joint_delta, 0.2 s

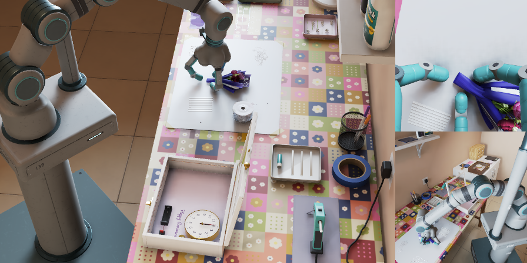R joints -89 41 25 63 7 55 43, 69 632 1, -10 -6 -99, 74 67 -11, 44, tips 0 -32 161, 27 16 161, -27 16 161. Camera 1428 -436 1520, -56 42 -71, 62 78 -3

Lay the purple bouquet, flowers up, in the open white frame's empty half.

R500501500500501499500490t500506500i495498500m504497500
